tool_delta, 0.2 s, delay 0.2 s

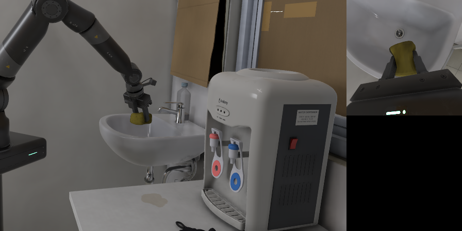R -113 333 1583, 19 86 48, 83 12 -54, 44. Camera 1245, 1 20 98, 100 -7 0

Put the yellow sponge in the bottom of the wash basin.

R544448576512496480498
